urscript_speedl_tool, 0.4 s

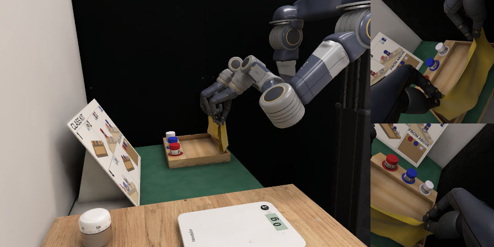R 88 278 1272, -8 100 -1, -99 -8 -11, 0, tips 15 39 125, 25 48 125, 4 48 125, -10 43 56, -22 42 51. L 117 275 1098, -8 100 -1, 94 7 -35, 0, tips 15 -39 126, 25 -49 125, 9 -52 127, -10 -43 56, -22 -42 51. Base. Camera 422, -2 24 97, 100 7 0

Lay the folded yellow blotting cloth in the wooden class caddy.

speedl(in_tool([0.004, 0.076, 0.090, -0.10, -0.01, 0.00]), a=5) # right
rq_move(255) # right
set_thumb([0.000, 0.000, 0.000]) # right
set_index([0.000, 0.000, 0.000]) # right
set_middle([0.000, 0.000, 0.000]) # right
set_ring([0.000, 0.000, 0.000]) # right
set_little([0.000, 0.000, 0.000]) # right
speedl(in_tool([-0.038, -0.064, 0.090, 0.09, -0.06, 0.00]), a=5) # left
rq_move(255) # left
set_thumb([0.000, 0.000, 0.000]) # left
set_index([0.000, 0.000, 0.000]) # left
set_middle([0.000, 0.000, 0.000]) # left
set_ring([0.000, 0.000, 0.000]) # left
set_little([0.000, 0.000, 0.000]) # left
set_base([0.000, 0.000, 0.000])
